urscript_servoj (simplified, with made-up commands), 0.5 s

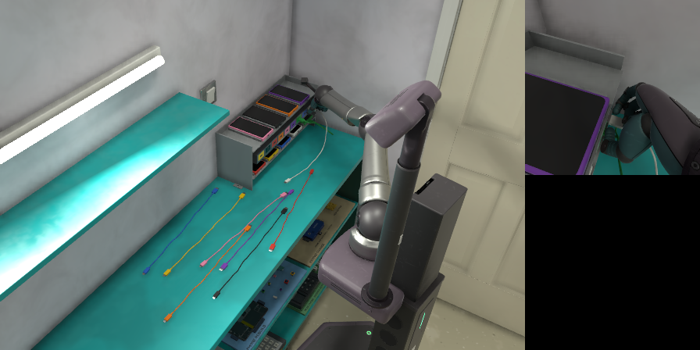R joints 53 74 47 38 106 -40 -100, 705 -512 924, 46 6 -88, 16 -99 2, 13, tips 17 27 108, 17 66 109, 6 44 66, -10 41 58, -22 41 53. Torso joints 647. Base. Camera -434 1054 2165, 52 -57 -64, -73 -68 1
servoj([0.9173, 1.2844, 0.8282, 0.6638, 1.8553, -0.6942, -1.7417])
rq_move(220)
set_thumb([0.017, 0.027, 0.108])
set_index([0.017, 0.066, 0.109])
set_middle([0.006, 0.044, 0.066])
set_ring([-0.010, 0.041, 0.058])
set_little([-0.022, 0.041, 0.053])
set_torso([0.647])
set_base([0.000, 0.000, 0.0000])

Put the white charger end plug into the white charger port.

servoj([0.9841, 1.2555, 0.8223, 0.7658, 1.8464, -0.6565, -1.7094])
rq_move(241)
set_thumb([0.018, 0.032, 0.107])
set_index([0.018, 0.062, 0.108])
set_middle([0.006, 0.043, 0.073])
set_ring([-0.010, 0.040, 0.066])
set_little([-0.022, 0.039, 0.059])
set_base([0.000, 0.000, -0.0008])
